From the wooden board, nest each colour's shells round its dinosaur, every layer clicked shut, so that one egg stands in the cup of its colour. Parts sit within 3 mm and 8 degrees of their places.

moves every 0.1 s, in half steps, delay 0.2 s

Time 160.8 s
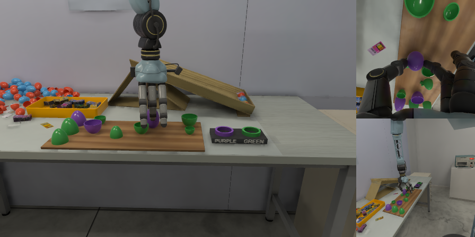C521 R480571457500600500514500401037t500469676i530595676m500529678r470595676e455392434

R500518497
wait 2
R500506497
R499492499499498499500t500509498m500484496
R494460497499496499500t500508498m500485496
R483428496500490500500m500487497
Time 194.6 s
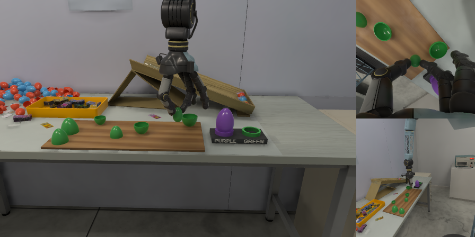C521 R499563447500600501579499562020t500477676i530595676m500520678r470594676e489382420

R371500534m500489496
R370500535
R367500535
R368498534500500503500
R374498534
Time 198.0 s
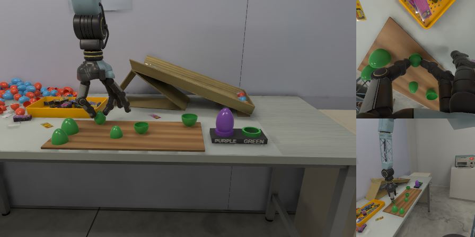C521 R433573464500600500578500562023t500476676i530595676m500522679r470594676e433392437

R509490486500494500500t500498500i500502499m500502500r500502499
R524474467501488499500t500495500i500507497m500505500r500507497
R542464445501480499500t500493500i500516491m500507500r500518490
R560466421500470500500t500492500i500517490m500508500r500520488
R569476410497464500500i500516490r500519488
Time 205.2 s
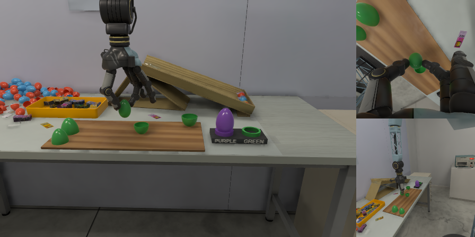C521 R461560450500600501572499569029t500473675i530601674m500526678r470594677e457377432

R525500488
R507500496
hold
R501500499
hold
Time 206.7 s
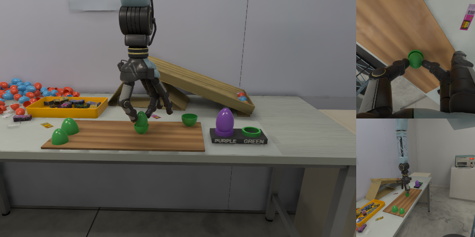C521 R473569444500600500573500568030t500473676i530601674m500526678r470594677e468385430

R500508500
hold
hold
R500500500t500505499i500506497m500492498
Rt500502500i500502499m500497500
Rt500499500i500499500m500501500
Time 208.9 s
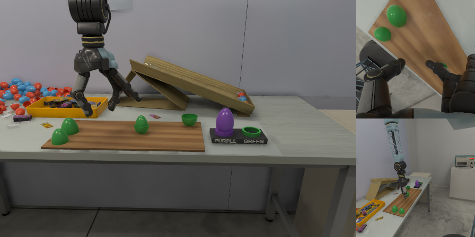C521 R440560436500600500573500569052t500461676i530624658m500536678r470621660e439376436

R403520474e401520498
R440520485
R469514490
R490508495
hold
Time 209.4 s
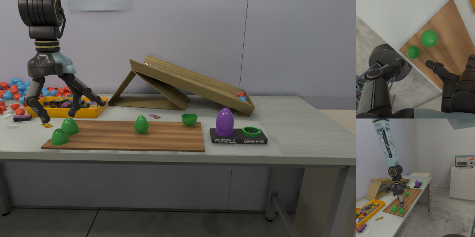C521 R414563429500600500572500569052t500461676i530625657m500536678r470624658e413379436

R499500501
hold
hold
hold
R501512499
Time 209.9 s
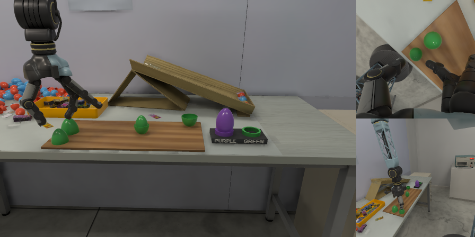C521 R412564428500600500572500569052t500461676i530625657m500536678r470624658e412380436

R501524499
R501540499
R500548500
R500550497
R500544497t500503500m500498500
R500530500t500506500m500494500
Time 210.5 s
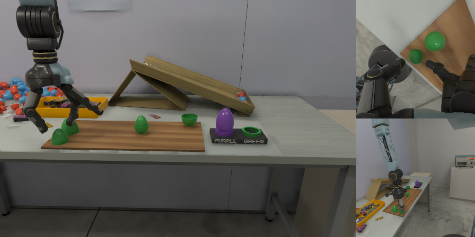C521 R413571428500600500572500569052t500461676i530625657m500536678r470624658e412387436

R500518500t500509500m500491500
R500508500m500489500
Rt500506500m500494500
R500502500t500503499i500499501m500496499r500500499
Rt500504498i500495505m500493497r500497503
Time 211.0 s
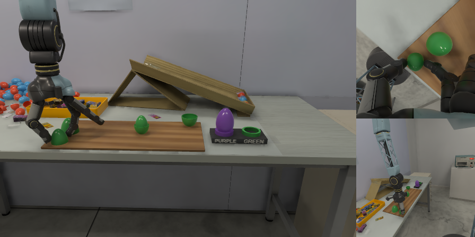C521 R412578428500600500572500569039t500468676i530625657m500530679r470624658e412394436

Ri500493506r500494505
Ri500492506m500494498r500495504
Ri500495504r500495504
R503498500t500507498i500498501m500490497r500495504
R507494502t500511497i500499500m500484495r500494504
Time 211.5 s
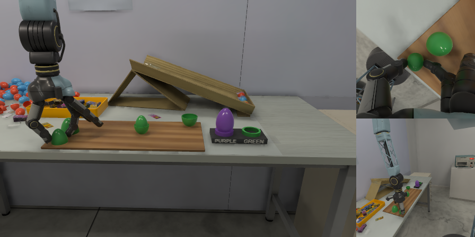C521 R412579428500600500572500569038t500468676i530616664m500529678r470618663e412394436

R522484507t500512497i500499501m500483495r500494504
R543468512i500499500m500483495r500495503
R569452519500502500500m500483495r500493504
R592438524r500492505
R608434529i500502498r500492505
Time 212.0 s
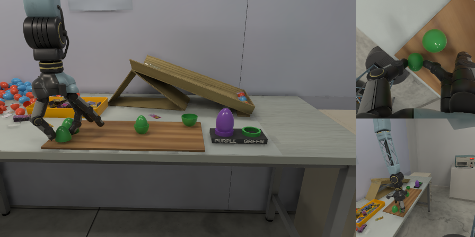C521 R417576429500600500572500569035t500469675i530608670m500528677r470610669e416391437

R616436532r500493503
R616450532
R616466532
R615480531r500496502
R615490531
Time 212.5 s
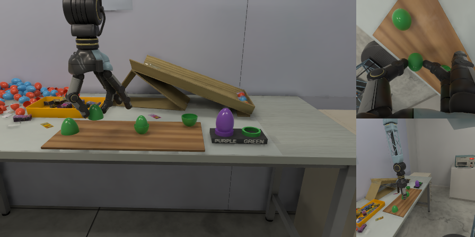C521 R442561436500600500573500568034t500470675i530602674m500528677r470599675e441376435

R601500527
R583506522
R555510515
R532510509
R513508505
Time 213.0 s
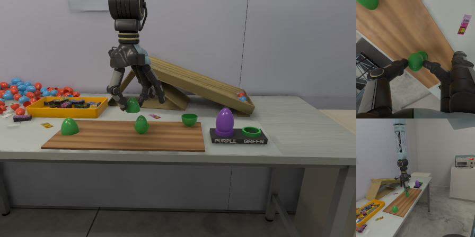C521 R468559443499600500573501568034t500470675i530602674m500528677r470595676e465375430

R506502503501500499500
hold
hold
hold
hold
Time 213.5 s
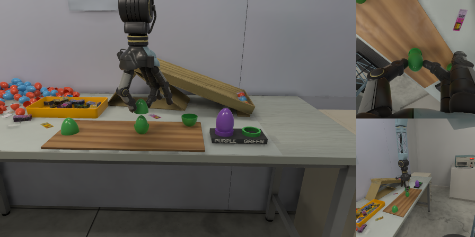C521 R473560445500600500573500569034t500470675i530602674m500528677r470595676e469377429

R499510499
R499520499
R500532497
R500536500
R500536500
R500532500
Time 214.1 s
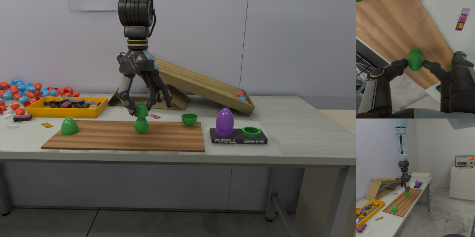C521 R472564445500600500573500569035t500470675i530602674m500528677r470595676e469380429

R501524501
R500520500
R500516500
R500514500
R500516500
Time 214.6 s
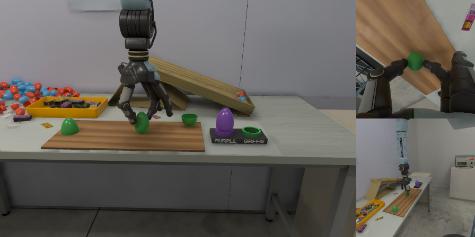C521 R473571445500600500573500568036t500469676i530602674m500529678r470595676e469387430

R500518500
R500518500
hold
hold
R506512500t500510498m500484496
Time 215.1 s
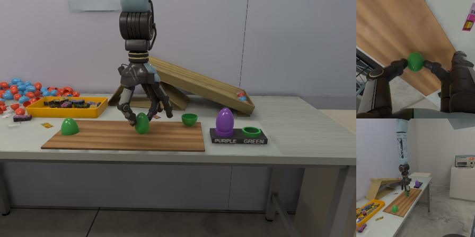C521 R473572445500600500573500568037t500469675i530602674m500529677r470595676e469388429

R514504503t500509498m500486497
R538486514t500508498m500488497
R562466527m500489498
R589444538t500508499i500506496
R606434545t500507499m500490498e578454461
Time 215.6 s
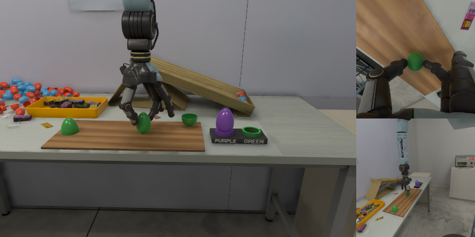C521 R475571446500600500573500569038t500468675i530602674m500529678r470595676e471388429

R617444548e584472456
R614460548e578490455
R600480541e564512463
R578488535e549518471
R549498521e528516483
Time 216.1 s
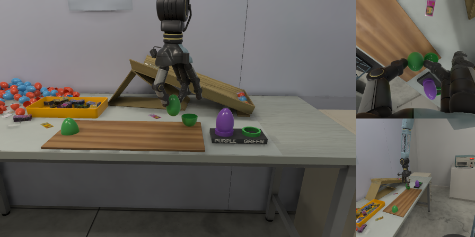C521 R500558457500600500573500569038t500468676i530602674m500530678r470595676e489380420

R525500510e513512494
R508500503e500502500
R504500502500500497500
hold
hold
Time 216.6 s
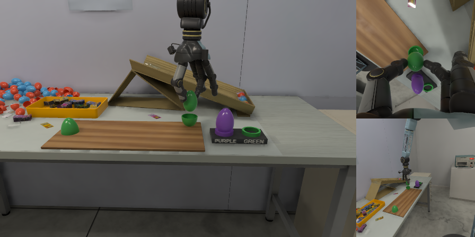C521 R512557462499600500573500569038t500468676i530603674m500530678r470595676e496383415

hold
R497510500
R499524501
R499540501
R500548500
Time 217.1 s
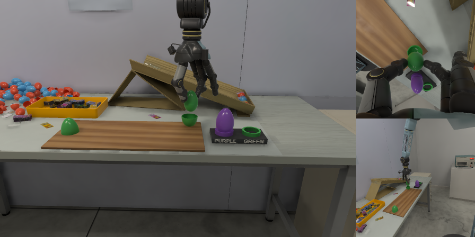C521 R512558462501600500573500569038t500468676i530603674m500530678r470595676e495384416

R499548499e509552495
R500542500e510542491
R500528500e503530497
R501518499e499520501
R500506500e497508503
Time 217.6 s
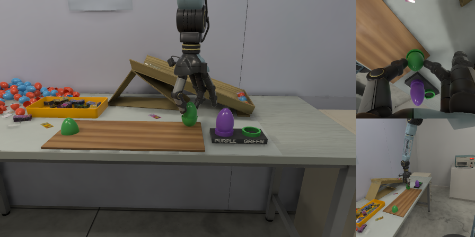C521 R512568462500600500573500569038t500468676i530603674m500530678r470595676e496395416

Re499504501
hold
hold
hold
Rt500503500i500503498m500495499
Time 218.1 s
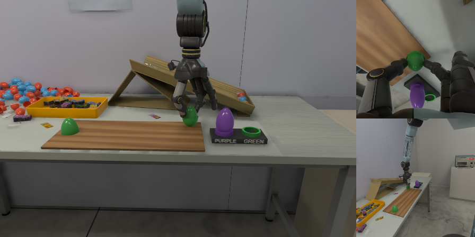C521 R512571462500600500573500569038t500468676i530603674m500530678r470595676e495397416

R500498500t500500499i500501500m500499500
Rt500499500m500501500
hold
R500498500t500499500m500501500
R500496500t500499500m500501500r500502499
R500488500t500495500i500505497m500505500r500507497
R499478499t500499500i500512492m500501500r500516491
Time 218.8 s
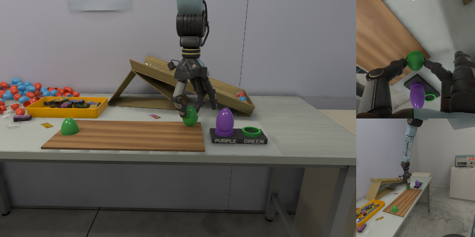C521 R512570462500600500573500569041t500467676i530603673m500531678r470595676e495397416

R494456500t500496500i500516489m500504500r500518489
R485442498t500494500m500505500r500519487
R459452494i500509492m500506500r500514490
R431476490499500501500t500495500i500508493r500510492
R399494487i500508493r500506495
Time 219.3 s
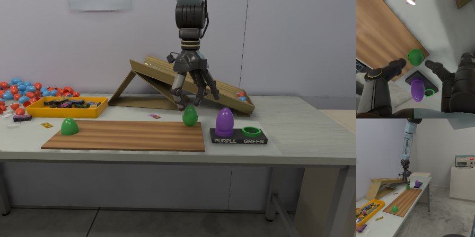C521 R511563462501600500573499569050t500463676i530616665m500536679r470613666e495388416

R379498483i500507494r500504497
R368500480
R367500478i500503497
R368500480
R367500478
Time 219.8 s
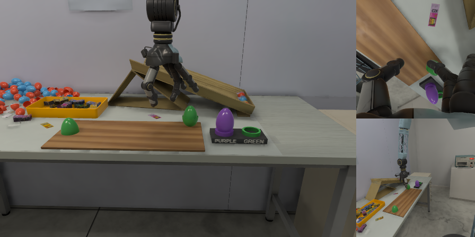C521 R487559458500600500573500568058t500458676i530623658m500540679r470625657e478380425

R364500478i500503497
R367500478
R368500480
R368500480
R365500480500498503500
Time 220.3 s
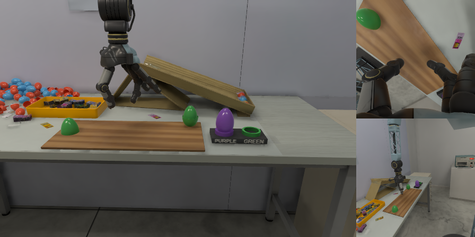C521 R454559453501600500573500568058t500458676i530622660m500540679r470625657e451376434

R371502480
R388512481
R407518484500500500500
R440520490
R469514496
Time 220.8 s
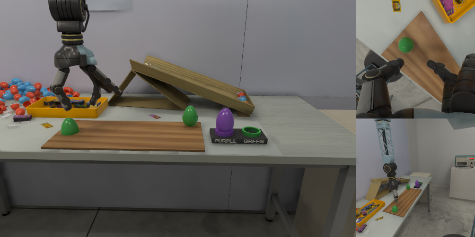C521 R422560448500600500573500569058t500458676i530622659m500540679r470625657e423376436

R490508498
hold
hold
R500500500
hold
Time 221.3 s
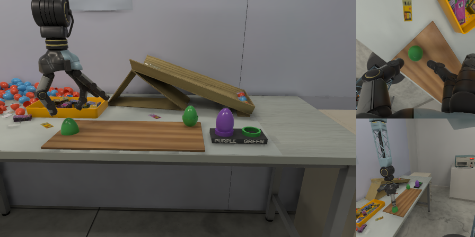C521 R413563446500600500573500569058t500458676i530622659m500540679r470625657e414379436

hold
R500512500
R499524499
R499542499
R500550500
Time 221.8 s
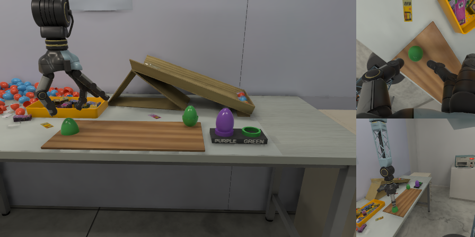C521 R413564447500600500573500569058t500458676i530622659m500540679r470625657e415380436

R500552497
R500544500t500502500i500503497m500498500
R500532500t500505500m500494500
R500520500t500509500m500491500
R500508500t500511500i500503497m500489500
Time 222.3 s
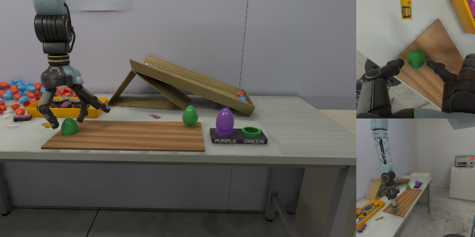C521 R413575446500600500573500569058t500458676i530622659m500540679r470625657e415391436

Rt500505500m500494500
Rt500502499i500503498m500495498
Rt500503498i500499500m500492497r500496503
R500502500t500503499i500496503r500493506
Rt500505499i500492506m500492498r500493506
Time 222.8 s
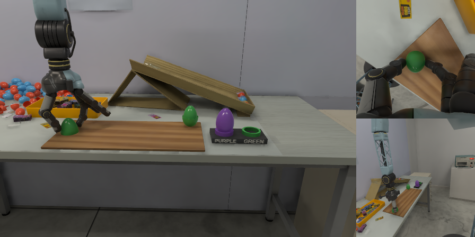C521 R413578446500600500573500569046t500464676i530621660m500534679r470625657e414394436

Ri500492506m500493499r500492506
R504498502t500508499i500492506m500489498
R510492502t500512497i500492505m500482495r500494504
R531478504t500513497i500492505m500481495r500492505
R558458507i500492505r500492505
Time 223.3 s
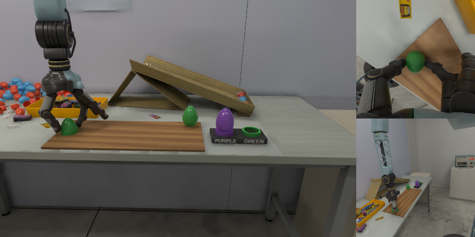C521 R413578446500600500573500569045t500464676i530613666m500532678r470614666e415394436

R589440514i500492505r500492505
R614428518i500492505r500492505
R628426521i500493503r500492504
R634430522
R632444520
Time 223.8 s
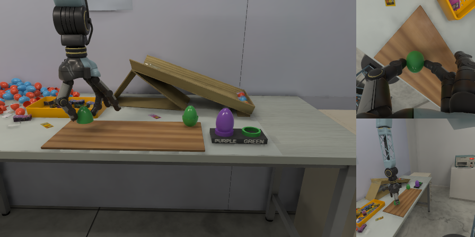C521 R429567449500600500573500569042t500465676i530601673m500530678r470604672e429383437

R634464519i500498501r500496501
R632482520
R634494519e613504467
R633498522e612512463
R634500519e607516460
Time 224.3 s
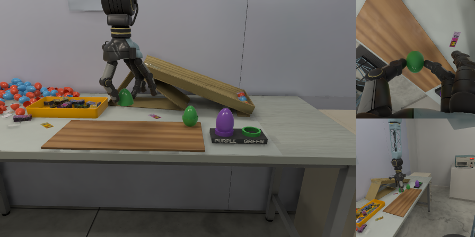C521 R462555454499600500572500569041t500466676i530596676m500530678r470595676e459373431

R632500520e601520457
R631500519e593524456
R622500518501502499500e581526458
R604502516e567528463
R575506511
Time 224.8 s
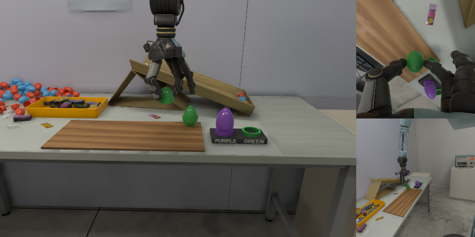C521 R495555459499600500572501569041t500466676i530595676m500530678r470594676e486377421

R542510508
R518508502
R506506500
hold
hold
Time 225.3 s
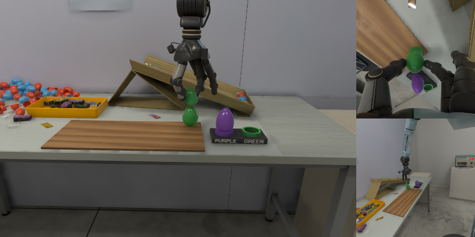C521 R512557462499600500573501568041t500466676i530595676m500530678r470594676e496383415

hold
hold
R500510500
R501524499
R501538499
R501544499
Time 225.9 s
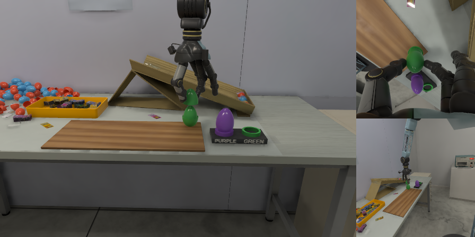C521 R512558462500600500573500568041t500466676i530595676m500530678r470594676e496383415

R500544500
R499538499
R500528500
R500520500
R500514500
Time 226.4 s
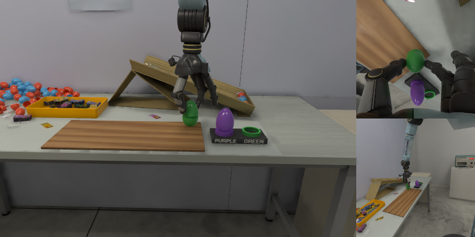C521 R512568462500600500573500568043t500465676i530595676m500532678r470594676e496394415

R500512500
R500516500
R499520499
hold
hold
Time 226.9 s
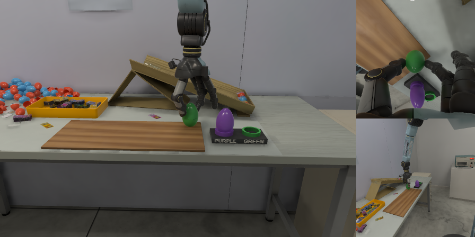C521 R513570462500600500573500568044t500464676i530595676m500532678r470594676e496396415

hold
R504510496
R510500493t500511498m500484496
R525478486t500510498m500486496
R544448477t500509499m500487497
R565416468
R580402460t500508498m500488497
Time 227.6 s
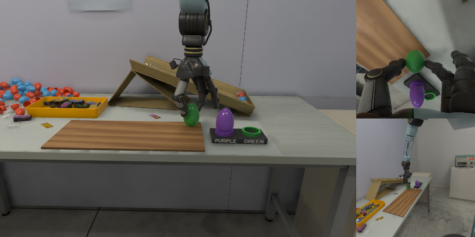C521 R514569461500600500573500568045t500464676i530595676m500532678r470594676e497395414

R590412456t500508498
R593432453m500489497e564448439
R593460453e559474440
R593482453e556498443
R591502455e552518447
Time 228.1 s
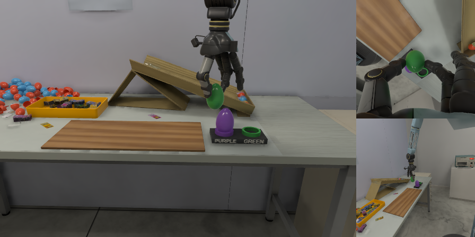C521 R534549451500600501573499568045t500464676i530595676m500533678r470594676e510377403

R587518456499500499500e548534451
R572534464
R554542473
R533534483
R519520491
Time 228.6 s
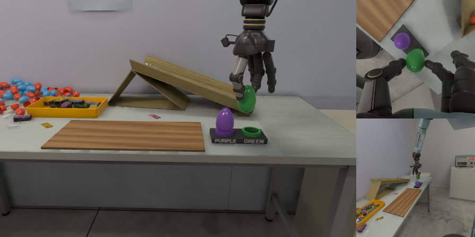C521 R556550440500600500573500569045t500464676i530595676m500533678r470594676e523382391

R507508496
hold
hold
hold
hold
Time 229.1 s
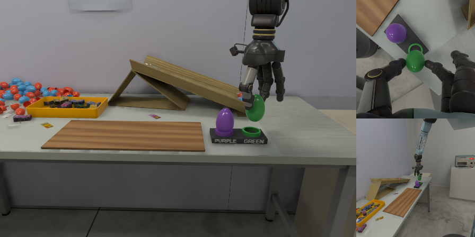C521 R560555438500600500573500569046t500464676i530595676m500533678r470594676e525388388

R499506501
R497514503
R494526503
R496534501
R497538500
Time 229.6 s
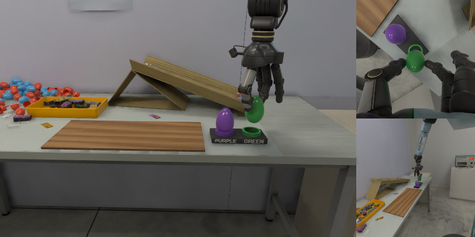C521 R560557438500600500573500569045t500464676i530595676m500533678r470594676e525389389

R499534499
R500528500
R499522499
R500514500
R500508500
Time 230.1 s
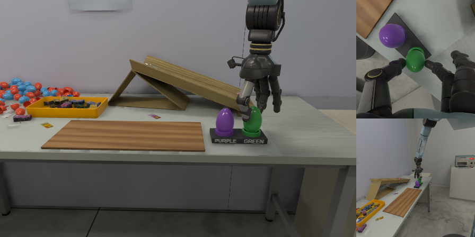C521 R560565439500600500573500569046t500464676i530595676m500533678r470594676e524397389

hold
hold
R499500499
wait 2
Rt500503499m500494499
R500500500499500501500t500499500m500499500
R500498500m500501500
Rt500499500
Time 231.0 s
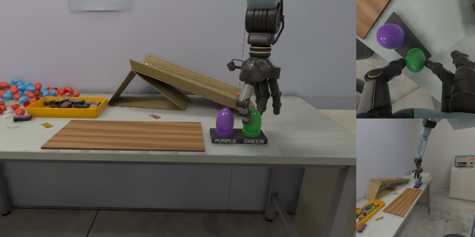C521 R560567439500600500573500569046t500464676i530595676m500533678r470594676e524399389

Rt500499500m500501500
R499498499t500498500i500502499m500501500r500502499
R500490500t500495500i500505497m500505500r500506498
R500478500t500498500i500512494m500503500r500512494
R500446500t500496500i500514492m500504500r500514493
